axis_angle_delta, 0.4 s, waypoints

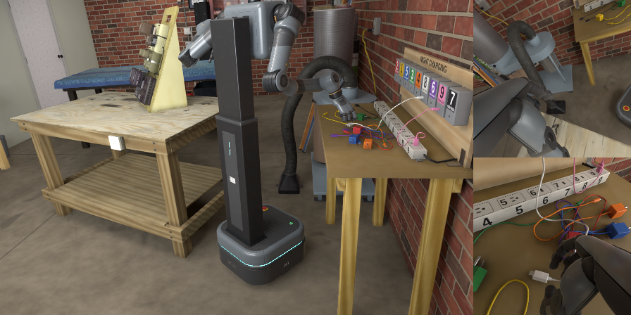R 327 -346 906, 45 24 -86, -22 -90 -37, 14, tips 17 25 107, 26 68 109, 6 44 75, -13 40 67. L 182 522 1162, -21 -4 -98, -92 34 18, 71, tips 17 13 122, 29 -104 124, 6 -44 75, -13 -40 67. Base. Camera -1113 -1315 1438, 55 74 -39, 78 -62 -8

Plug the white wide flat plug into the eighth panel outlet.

right position: -0.2 -0.4 -4.6; rotation: -0.95 0.13 -0.28 15.3; gripper: 1.4; thumb: 0.0 0.0 0.0; index: 0.0 -0.1 0.0; middle: 0.0 0.0 0.0; ring: 0.0 0.0 0.0
left position: 0.0 0.0 0.0; gripper: 7.0; thumb: 0.0 0.0 0.0; index: 0.0 -0.2 0.0; middle: 0.0 0.0 0.0; ring: 0.0 0.0 0.0
